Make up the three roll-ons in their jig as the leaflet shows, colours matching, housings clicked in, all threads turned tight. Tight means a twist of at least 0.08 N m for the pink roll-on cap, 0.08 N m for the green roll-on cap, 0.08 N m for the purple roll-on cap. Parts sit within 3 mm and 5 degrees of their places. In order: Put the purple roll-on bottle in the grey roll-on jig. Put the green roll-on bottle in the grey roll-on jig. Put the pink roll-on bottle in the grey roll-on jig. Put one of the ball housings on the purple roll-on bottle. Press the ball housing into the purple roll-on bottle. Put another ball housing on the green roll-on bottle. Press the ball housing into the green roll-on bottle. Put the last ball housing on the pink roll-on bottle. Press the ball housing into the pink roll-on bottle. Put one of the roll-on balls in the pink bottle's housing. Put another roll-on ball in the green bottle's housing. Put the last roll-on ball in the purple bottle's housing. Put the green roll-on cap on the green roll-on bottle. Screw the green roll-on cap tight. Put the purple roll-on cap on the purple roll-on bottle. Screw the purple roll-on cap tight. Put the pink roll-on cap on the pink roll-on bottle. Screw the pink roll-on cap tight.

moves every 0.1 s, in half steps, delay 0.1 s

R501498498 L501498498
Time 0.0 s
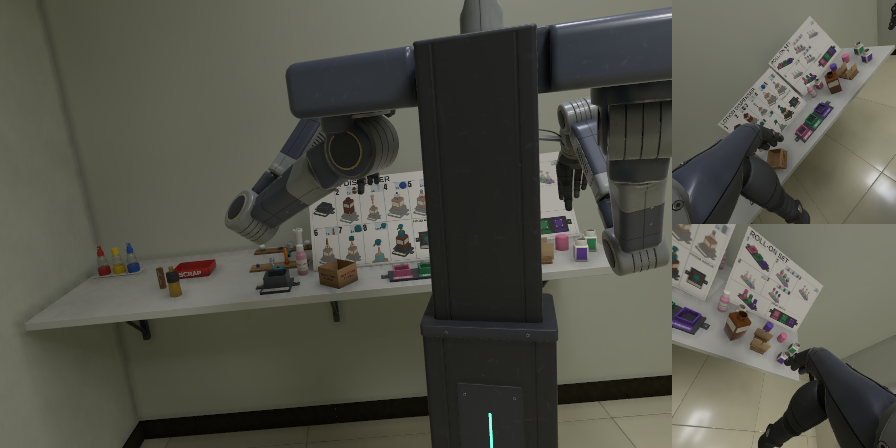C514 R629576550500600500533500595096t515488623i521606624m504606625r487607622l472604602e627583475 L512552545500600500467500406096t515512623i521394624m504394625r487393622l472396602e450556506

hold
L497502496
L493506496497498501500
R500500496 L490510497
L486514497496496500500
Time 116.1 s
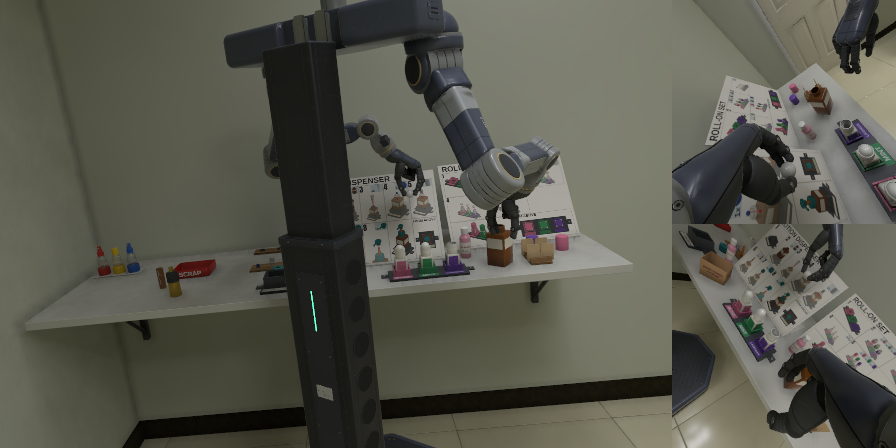C514 R599599576500600500459500591049t515515624i524579626m507579625r490540566l478539559e568547492 L550580638498600499401497488018t515471625i524439626m506437625r490458556l478458551e448544652

L560568417501494498500e567544462
L555568416502496497500e560542453
L551564421502496497500e555538450
L542554432502494497500e548530455
L533546445
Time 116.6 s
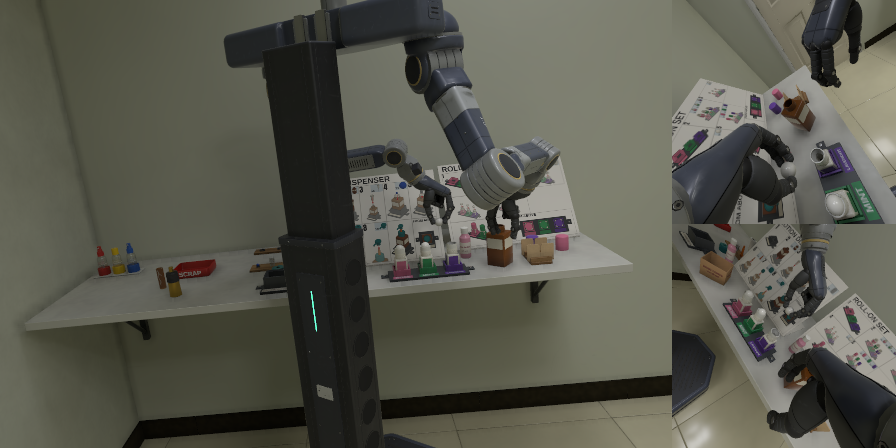C514 R599599575500600500459500591049t515515624i524579626m507579625r490540566l478539559e568547492 L566598615498600499401498484018t515471625i524439626m506437625r490458556l478458551e466555641

L522530464
L511518481501498498500
L505508491
L501504494
hold
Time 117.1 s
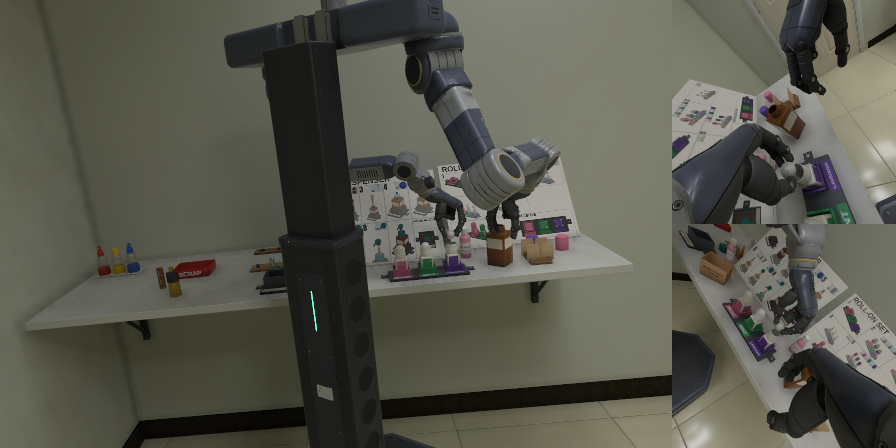C514 R599599575500600500459500591049t515515624i524579626m507579625r490540566l478539559e568548492 L571605608499600500402499482018t515471625i524439626m506437625r490458556l478458551e473559635

hold
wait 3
L496500503
hold
hold
hold
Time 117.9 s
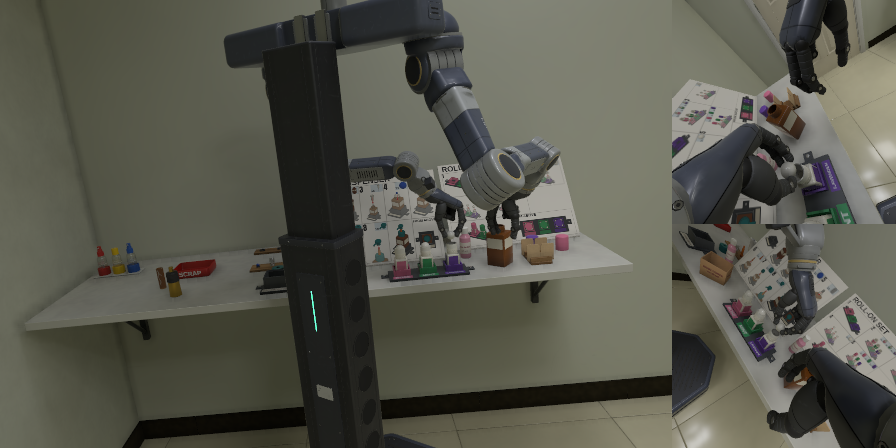C514 R599599575500600500459500591049t515515624i524579626m507579625r490540566l478539559e568548492 L571605608499600500402499481018t515471625i524439626m506437625r490458556l478458551e473559635

L496508500
L496518500499500497500
L497522498
L497518498
L498510499
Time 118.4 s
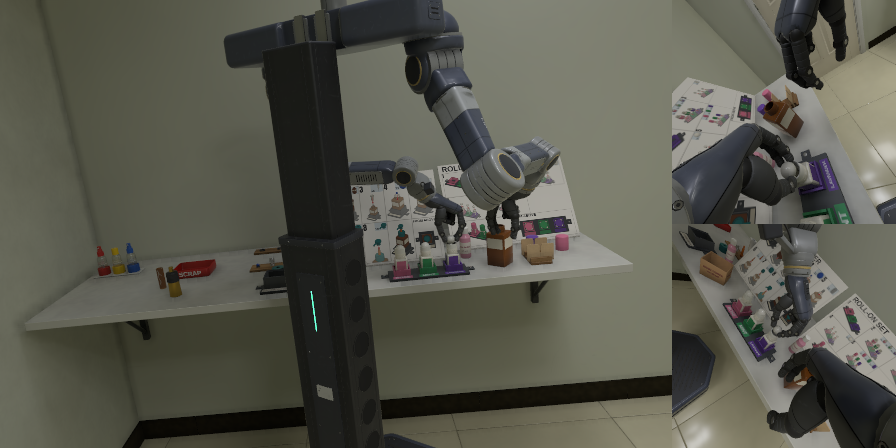C514 R599599575500600500459500591049t515515624i524579626m507579625r490540566l478539559e568548492 L570609608500600499402500482018t515471625i524439626m506437625r490458556l478458551e471560634

hold
hold
L496500500500498500500t502490498i499506498m500503499
L496500500500496500500t501497499i499502499m500501499
Lt500501500i500499500m500499500
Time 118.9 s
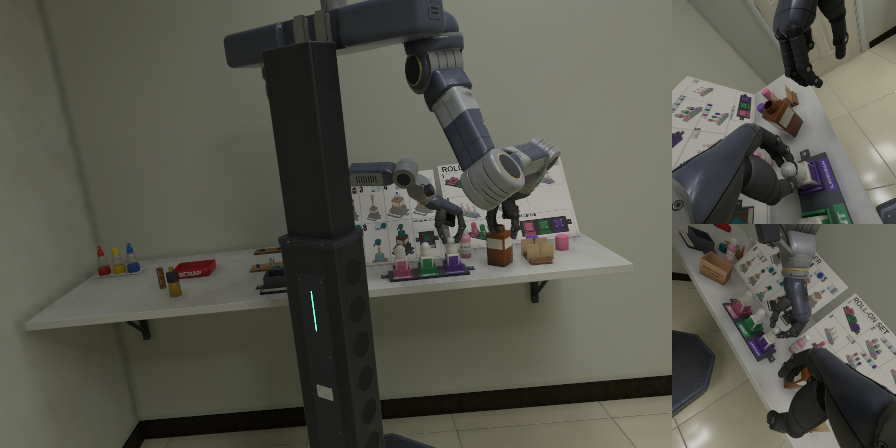C514 R599599575500600500459500591049t515515624i524579626m507579625r490540566l478539559e568548492 L570610608500600499402500480018t515472625i524439626m506438625r490458556l478458551e471560633

L498500499t500502500i500498500m500498500
Lt500503500i500497500m500496500
L497496501t500504500i500496500m500495500
L497472501t500506500i500490500m500490501r500500503l501502503
L498446503500504500500t500501500i500495500m500496501r500501504l501503504
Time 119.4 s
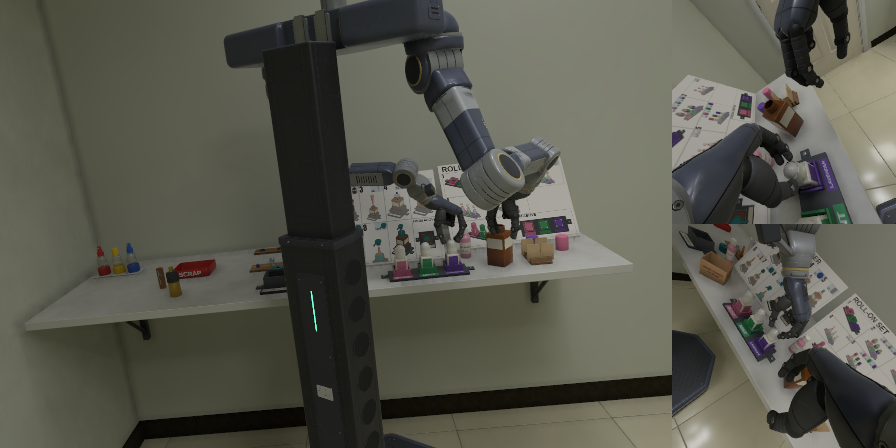C514 R599599575500600500459500591049t515515624i524579626m507579625r490540566l478539559e568548492 L570609608500600499402500480028t515476625i524435626m506433625r490458556l478458551e471560633

L496436516502508501500t500507500i500489500m500491501r500502507l500501503e510480535
L491434534503512502500t500511500i499488500m500489500r500500504l500500502e506472547
L487430561503518502500r500500504l500500502e494464561
L481424583505524503500
L477422595506526501500r500500502l500500502
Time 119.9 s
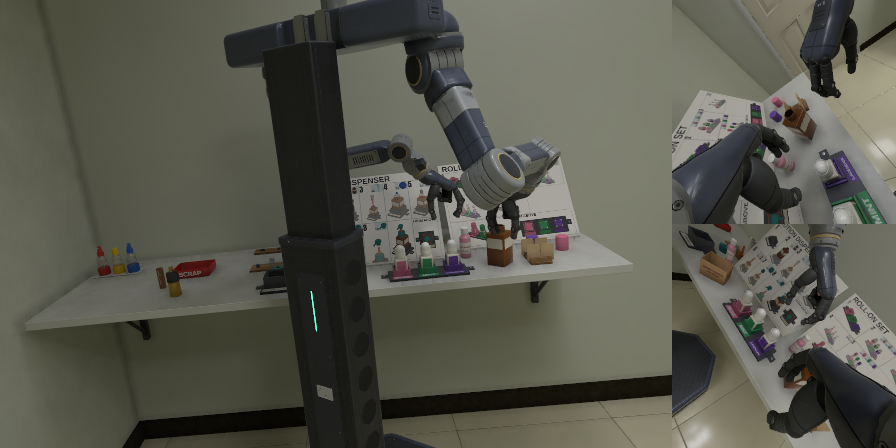C514 R599599575500600500459500591049t515515624i524579626m507579625r490540566l478539559e568547492 L569591618499600502400499491054t515488625i523418626m506418625r490459563l478460556e472554643

L475424596506526501500r500500502l501500502
L473424595507526499500
L470420591508528498500r500501501l501500501
L467418589507528495500l500500501
L467422589508526493500e457440536
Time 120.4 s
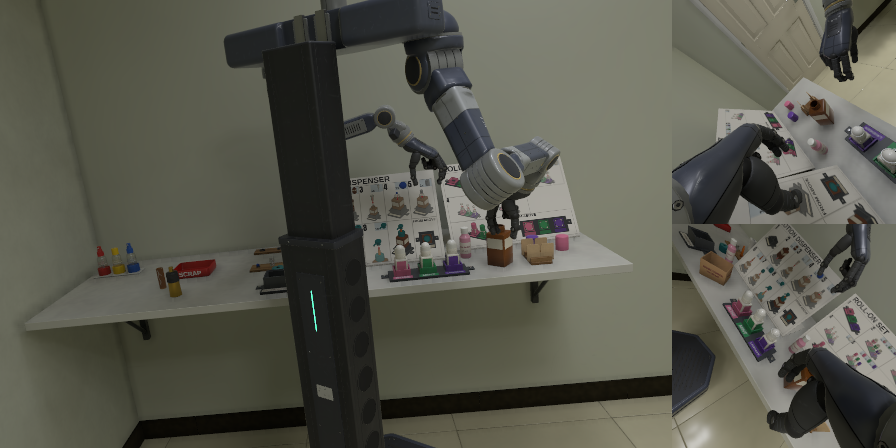C514 R599599575500600500459500591049t515515624i524579626m507579625r490540566l478539559e568547492 L562569645502600510401500517057t515489625i523418626m506418625r490459566l479460558e463539660

L468436592510526494500l500501501e460450526
L469454597513526493500e464466515
L470480604514524492500e467484502
L469504609516522491500e469498494
L469528609519520490500l501500500e475508488
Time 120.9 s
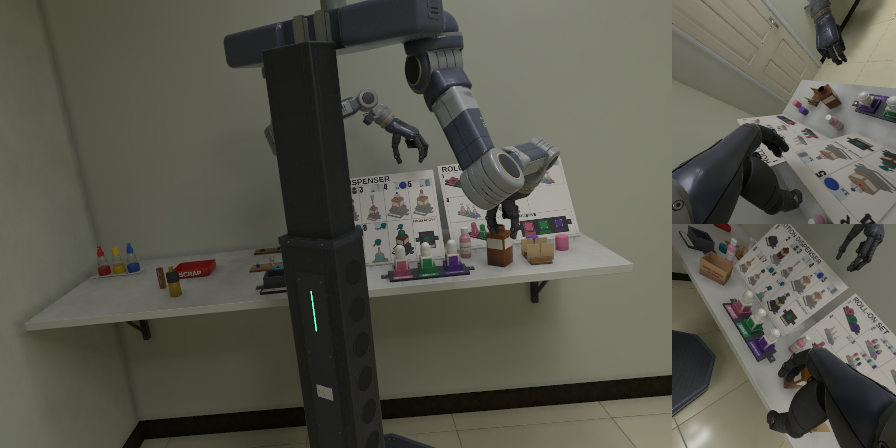C514 R599599575500600500459500591049t515515624i524579626m507579625r490540566l478539559e568547492 L553557673512597519408504540057t515489625i523418626m506418625r490460566l478461559e452528666

L468548603521516491500
L467566596520512493500
L468580587519510495500
L469592577516506495500
L472600562513502498500e508528482
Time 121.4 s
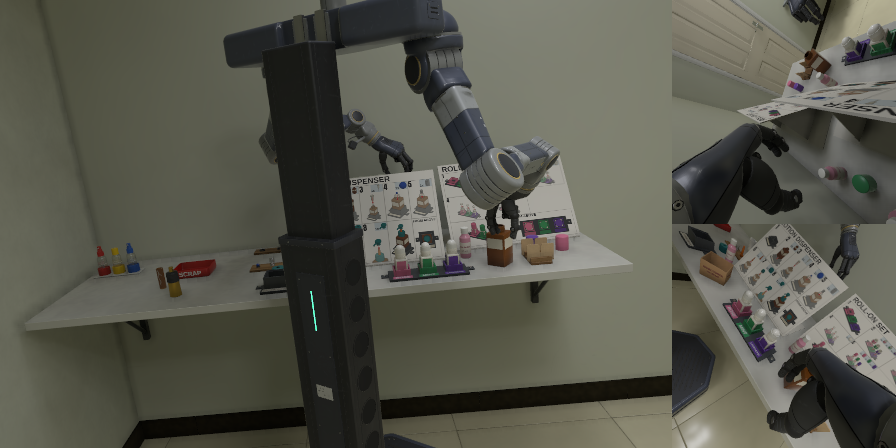C514 R599599576500600500459500591049t515515624i524578626m507579625r490540566l478539559e568547492 L545574701522592534414502551057t515489625i523418626m506418625r490460566l479461559e448533661

L476608544507496504500e515524485
L481610526499490506500e523524488
L490600506491486509500
L496588491485484510500
L501570482482482508500
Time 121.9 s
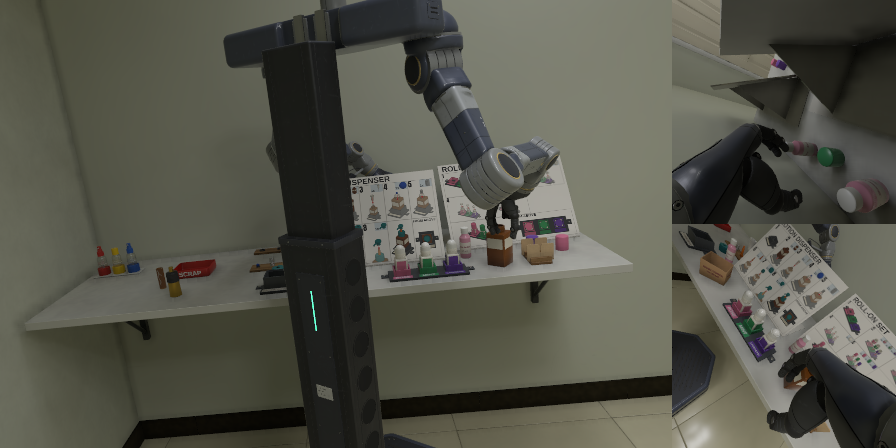C514 R599599576500600500459500591049t515515624i524579626m507579625r490540566l478539559e568547492 L540603709515593533410498544057t515489625i523418626m506418625r490460566l479461559e453540657

L503554479481484505500
L503540479484486505500
L502528483488490505500
L501514489494494503500
hold
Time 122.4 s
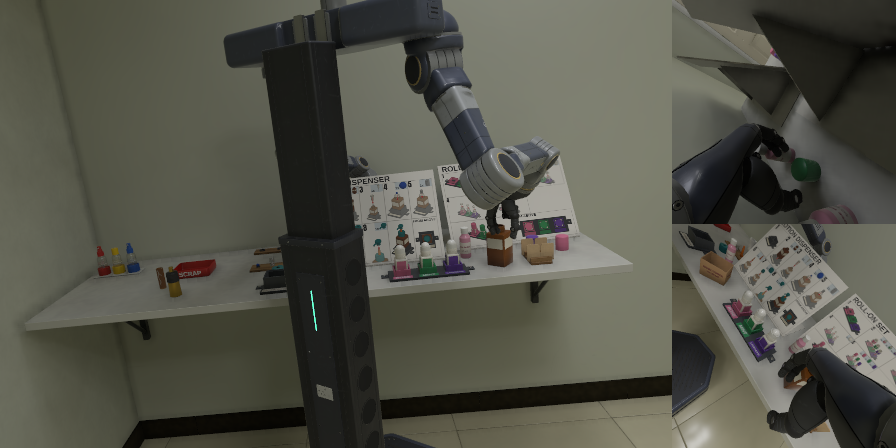C514 R599599576500600500459500591049t515515624i524578626m507579625r490540566l478539559e568547492 L541616704506598520406499533057t515489625i523418626m506418625r490460566l479461559e459543655

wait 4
L499498497
hold
L499498497
hold
hold
L501510498499500497500
L501524498
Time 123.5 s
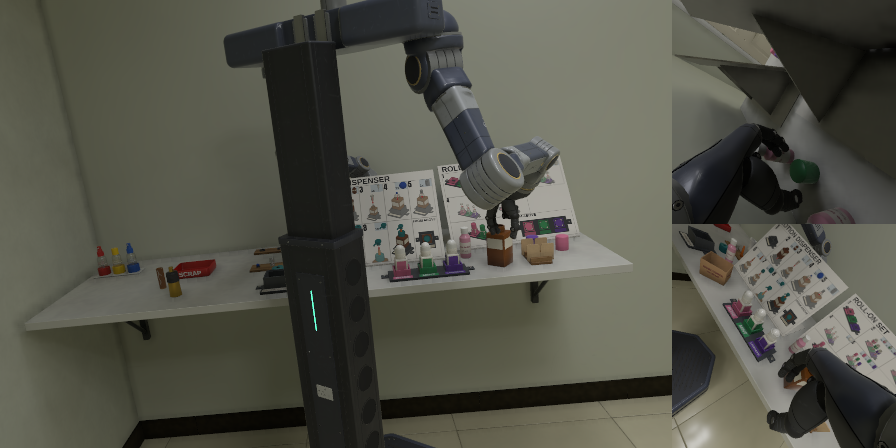C514 R599599575500600500459500591049t515515624i524579626m507579625r490540566l478539559e568547492 L541616703506598520405499532057t515489625i523418626m506418625r490460566l479461559e459544655

L500532500
L500534500500502500500t500496500i500503500m500504500
L500530500i500504500m500505500
L499522497t500496500i500504500m500505500
L497510498t500496500i500505500m500505500
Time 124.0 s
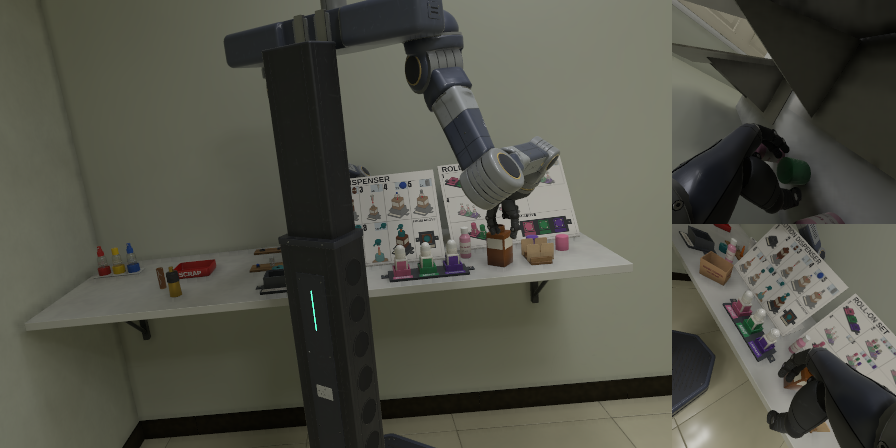C514 R599599576500600500459500591049t515515624i524579626m507579625r490540566l478539559e568547492 L541625704507598519406500533050t515486625i523421626m506421625r490460566l479461559e465545654

Lt500496500i500506500m500505500
L498500499t500496500i500506500m500505500
Lt500495500i500507500m500505500
Lt500495500i500507500m500505500
Lt500495500i500507500m500505500
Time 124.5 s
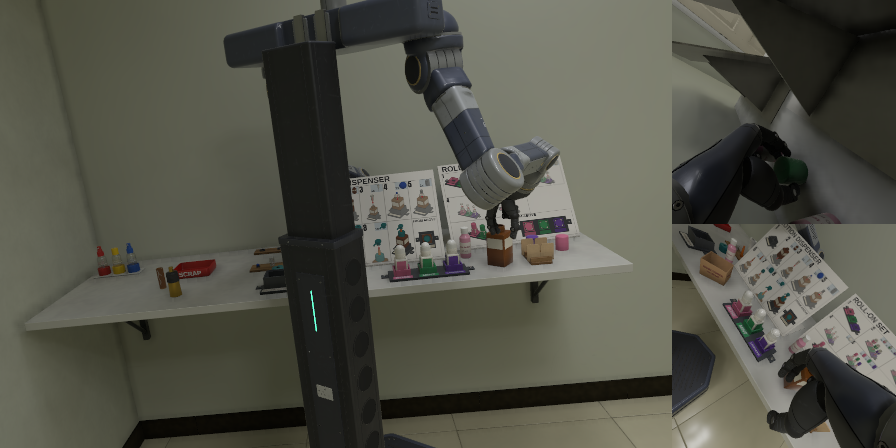C514 R599599575500600500459500591049t515515624i524579626m507579625r490540566l478539559e568547492 L541626703507598520406500533036t515480625i523430626m506429625r490460566l479461559e466545654

Lt500499500i500502500m500505500
Lt500498499i500503499m500501499
Lt501489498i500507498m500503499r500500499l500500499
Lt502480495i499510497m500506497r500500497l500500498
L498494499t502475494i498512497m500510497l501500497e494494506
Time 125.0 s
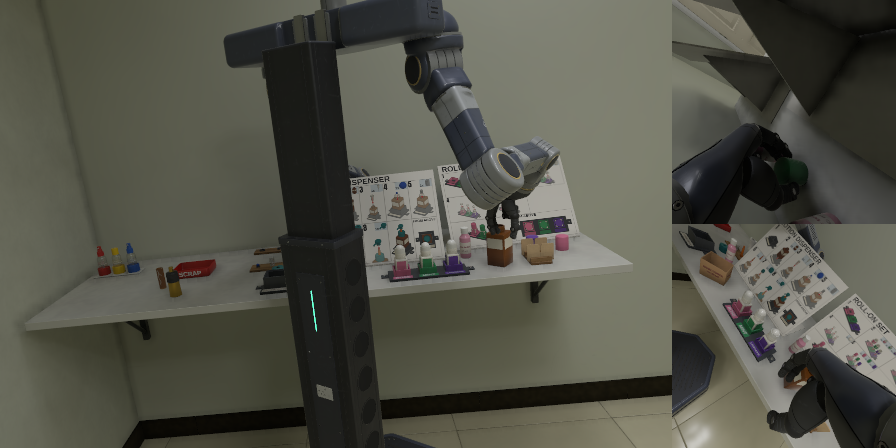C514 R599599575500600500459500591049t515515624i524579626m507579625r490540566l478539559e568547492 L541626704507598520406500533031t515479625i524433626m506432625r490460565l479461559e465545654

L498478499r500500497
L497456501503502499500i498513496r500500497l501499497
L493436501510514499500t502478494m499510496
L487422502518526496500r500500497l500500498
L485406503524538493500r500499497l500500498e456478510
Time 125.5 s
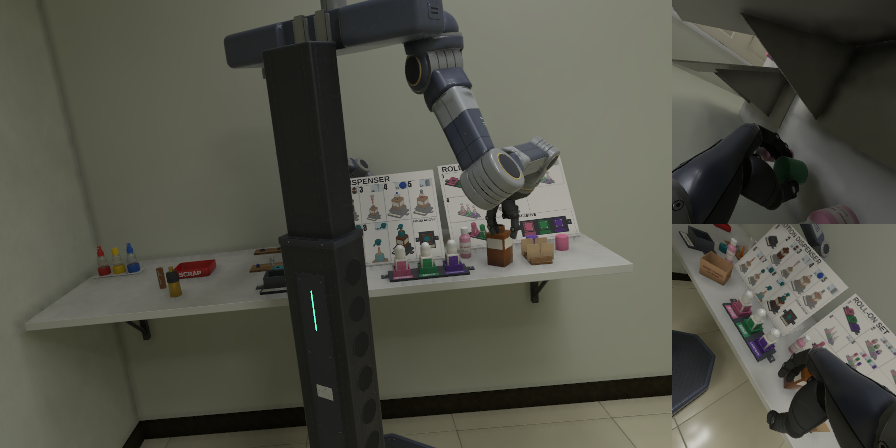C514 R599599576500600500459500591049t515515624i524579626m507579625r490540566l478539559e568547491 L541615704510597524408499540029t515477624i524433626m506433625r490460561l479460555e460544655

L482396499528548490500e454474513
L486388488521540491500e458472513
L494384474510528494500r500499498l500499498e467470514
L503382461500514500500e476466519
L507386449493502505500e483464523
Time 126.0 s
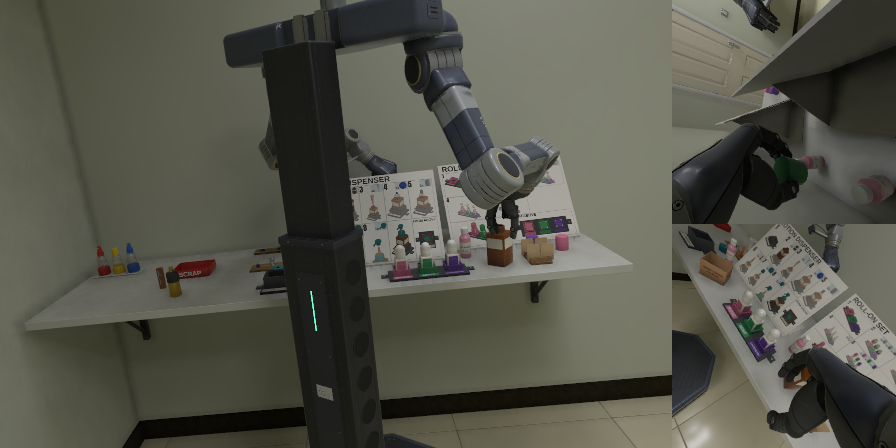C514 R599599576500600500459500591049t515515624i524579626m507579625r490540566l478539559e568547492 L538585701526590535426495567029t515477624i524433626m506433625r490459558l478460552e447537658

L511390440487494507500r500499499l500499499e489462524
L513396434484488507500e496462523
L514408425483484506500e500466521
L515420415483484506500e502470517
L513442407485484506500
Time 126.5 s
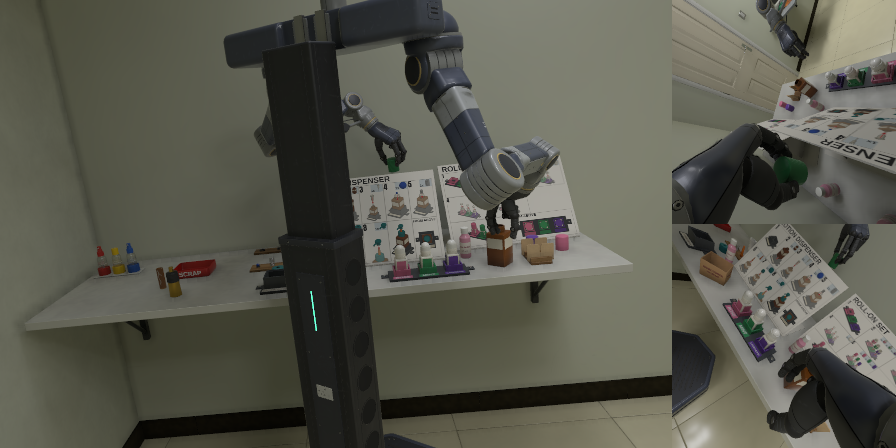C514 R599599576500600500459500591049t515515624i524579626m507579625r490540566l478539559e568547492 L542557683518595525421499561029t515477624i524433626m506433625r490458556l478458551e444527663

L510468403490486506500
L510498396494486503500
L510520391495486502500
L509542393497486501500e506532485
L510560396497486501500e512540479
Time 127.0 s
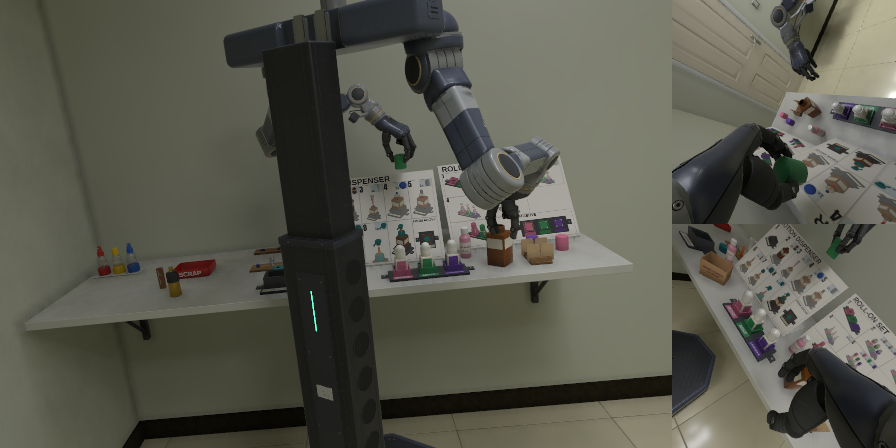C514 R599599575500600500459500591049t515515624i524578626m507579625r490540566l478539559e568547492 L545553658511597521414499551029t515477624i524433626m506433625r490458556l478458551e445528663

L513574402497482501500
L515582410497480501500
L515586415497478501500
L514586416497478501500
L513586418499478502500t501478494r499499499
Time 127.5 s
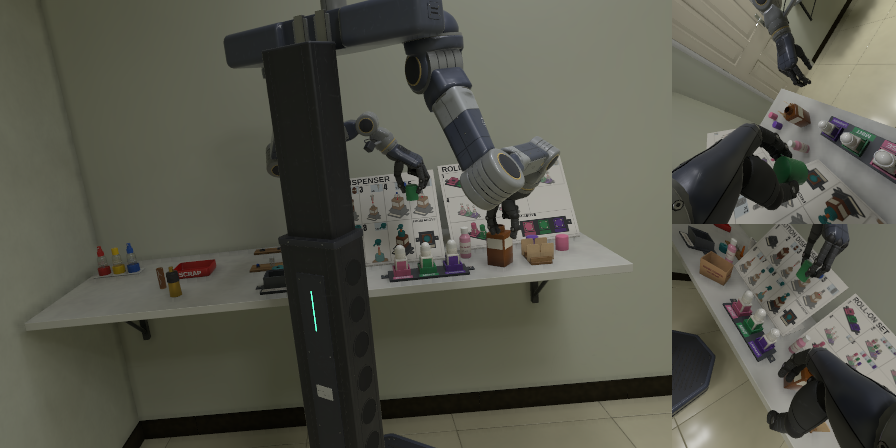C514 R599599575500600500459500591049t515515624i524579626m507579625r490540566l478539559e568547492 L549577629506598519406499533029t515477624i524433626m506433625r490458556l478458551e450543654

L512582420502480501500
L509568430503484499500
L507554442501488498500
L503538461500490500500
L501522478500494500500
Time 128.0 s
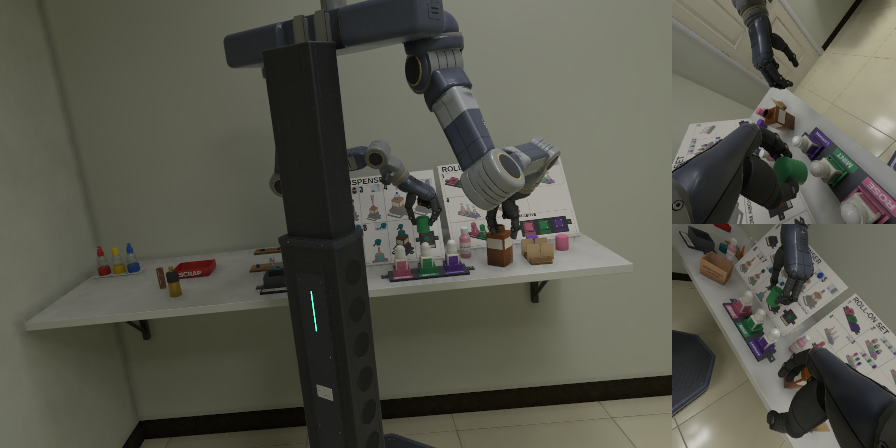C514 R599599575500600500459500591049t515515624i524579626m507579625r490540566l478539559e568547492 L552596610502598520402498518029t515477624i524433626m506433625r490457556l478458551e455557637

L500512488
L497508494500498500500
hold
hold
hold
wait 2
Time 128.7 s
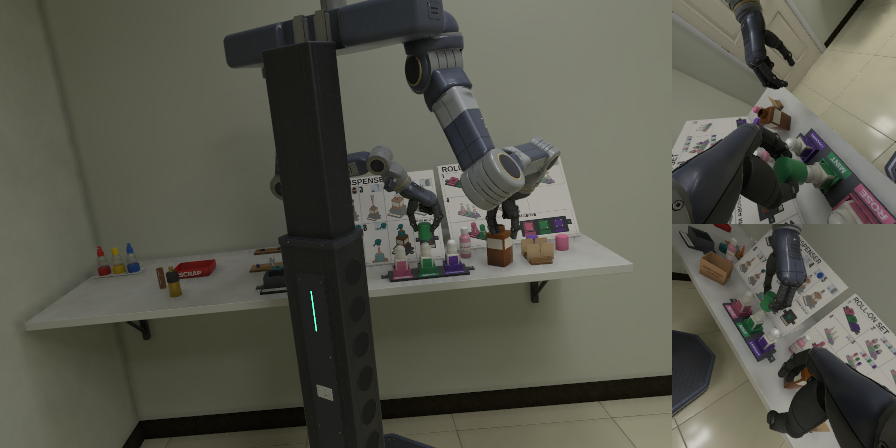C514 R599599575500600500459500591049t515515624i524579626m507579625r490540566l478539559e568548492 L552599608501598520401498515029t515477624i524433626m506433625r490457556l478458551e456558634

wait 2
L495510502497500496500
L492522502494500494500
L493528501
L497528498
L498530499
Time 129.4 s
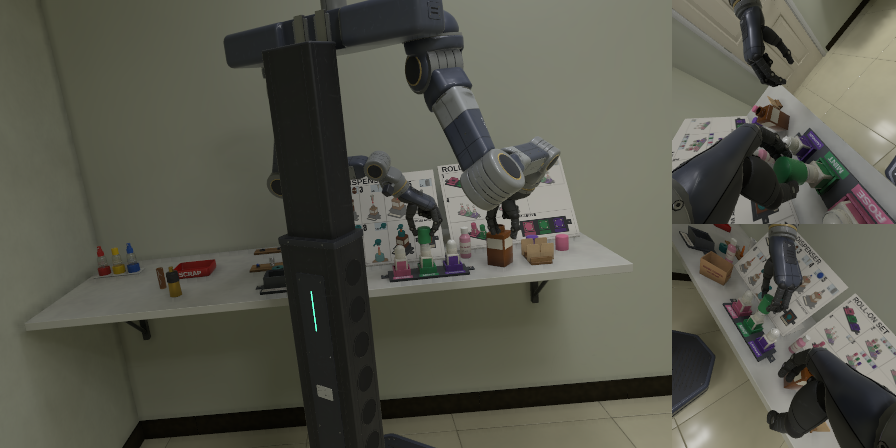C514 R599599575500600500459500591049t515515624i524579626m507579625r490540566l478539559e568548492 L552603608503598517401501515029t515477624i524433626m506433625r490457556l478458551e453557636

L498528499
L498526499498500499500
L498520499
L497512501
hold
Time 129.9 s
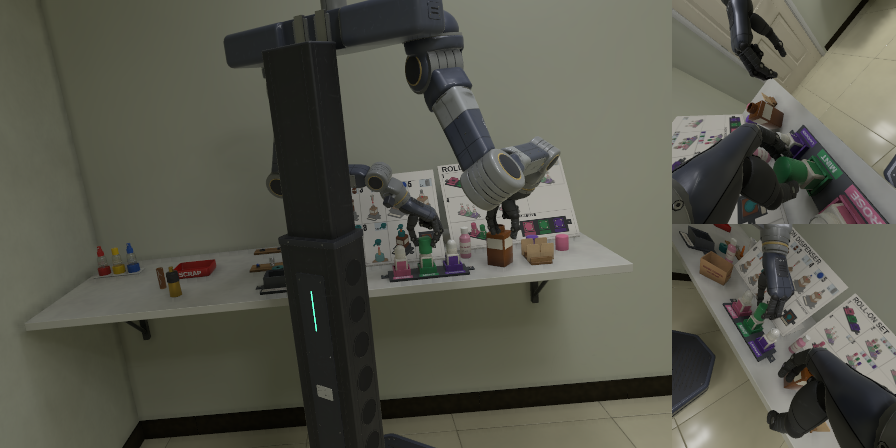C514 R599599575500600500459500591049t515515624i524579626m507579625r490540566l478539559e568548492 L552610608504599517401501515029t515477624i524433626m506433625r490457556l478458551e453557636

L497500498
hold
Lt501476493i498514496
Lt501475493e510490519
Le522478542
Lt502475493m501511496e530472553
